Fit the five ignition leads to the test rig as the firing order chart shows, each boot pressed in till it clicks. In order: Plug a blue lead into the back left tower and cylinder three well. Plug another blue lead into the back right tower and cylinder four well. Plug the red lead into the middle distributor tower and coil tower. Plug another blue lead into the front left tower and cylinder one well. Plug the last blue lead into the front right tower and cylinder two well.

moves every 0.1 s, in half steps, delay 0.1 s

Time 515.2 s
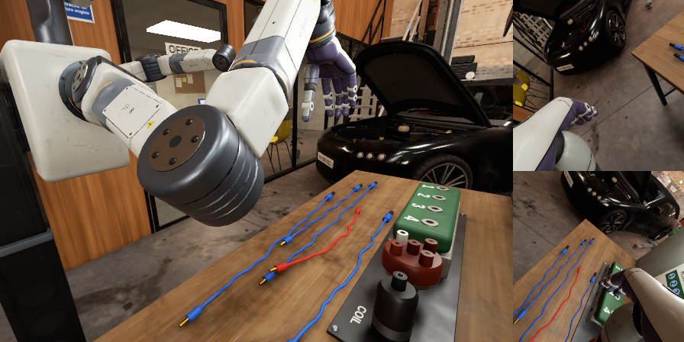C517 R534507377500600500566500575096t515488623i521606624m504606625r487607622l472604602e488515307 L493514499500600500434500425096t515512623i521394624m504394625r487393622l472396602e397469507

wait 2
R499502502
R500504504
R499506508501502503500
R498508510502502505500e504508506
R499512514502502505500e508510512
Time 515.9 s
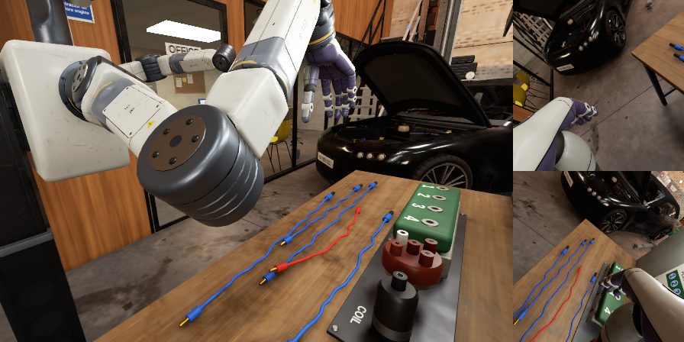C517 R534508378499600500566500575096t515488623i521606624m504606625r487607622l472604602e488515307 L493514498500600500434500425096t515512623i521394624m504394625r487393622l472396602e397469507

R499514519502502505500e508512512
R496516522502502505500e508510512
R494518526502502507500e508510512
R493520529502502507500e511512515
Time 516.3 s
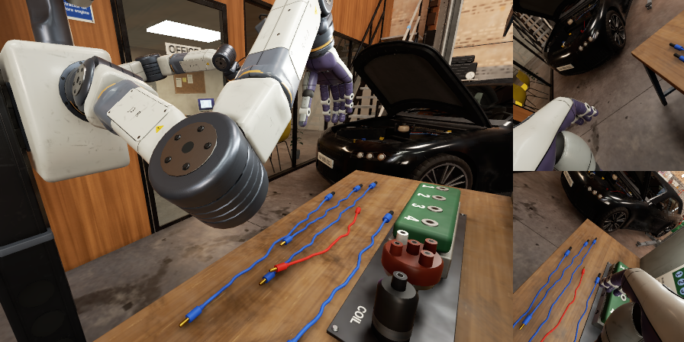C517 R533511381495600502567502574096t515488623i521606624m504606625r487607622l472604602e489517310 L493514498500600500434500425096t515512623i521394624m504394625r487393622l472396602e397469507

R494520532503502508500e512512518
R492520536503502508500e514514520
R491520539503502510500e514514520
R487522544503502510500e515514523
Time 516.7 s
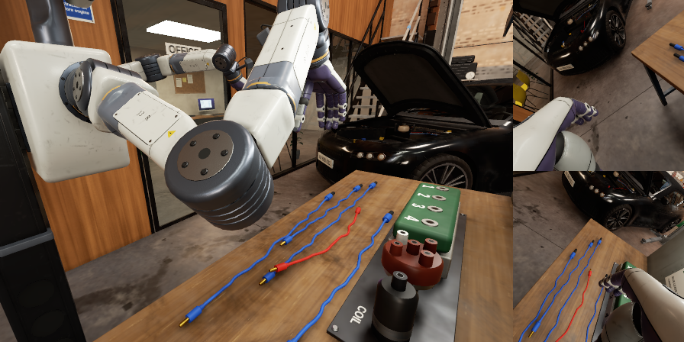C517 R531515388490599504568504573096t515488623i521606624m504606625r487607622l472604602e492519313 L493514498500600500434500425096t515512623i521394624m504394625r487393622l472396602e397469507

R486522548503502510500e518512526
R485520550501502509500e521510530
R483520554502502507500e521506530
R481520555502502507500e520506531
